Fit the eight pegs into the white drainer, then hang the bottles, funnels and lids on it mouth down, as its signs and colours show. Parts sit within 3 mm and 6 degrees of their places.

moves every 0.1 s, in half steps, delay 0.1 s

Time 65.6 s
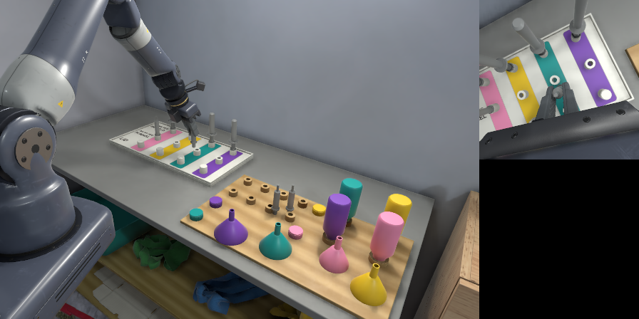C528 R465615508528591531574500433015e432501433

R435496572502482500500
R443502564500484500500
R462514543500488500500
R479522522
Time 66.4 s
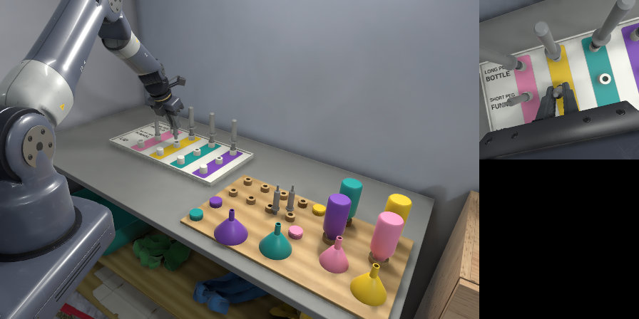C528 R448618527522591535585500447015e424511442

hold
R502498498
R503498497
R503498497
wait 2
R500508498
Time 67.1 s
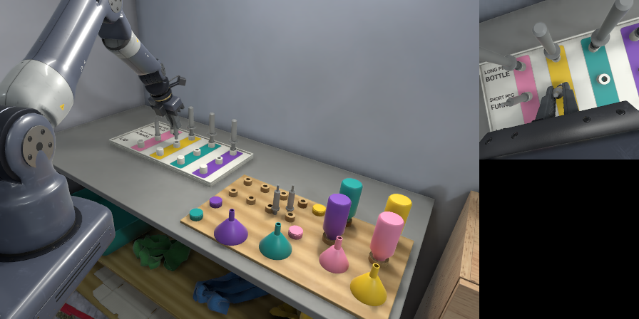C528 R448618527522591535584500447015e424511442

R500516498
R500520498
R500520498
R500520498
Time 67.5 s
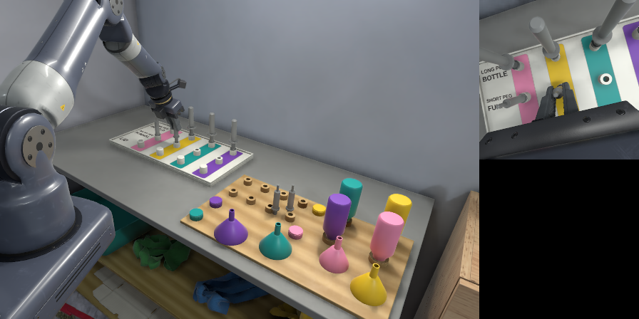C528 R448621527522591535584500446015e425512443

R500522498
R500526498
R500526498
R500518498
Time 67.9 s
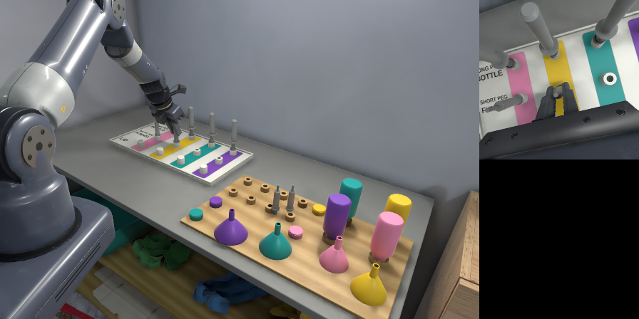C528 R448625527522591536584500446015e425515444

hold
hold
R500508498
R500500498
R500498498
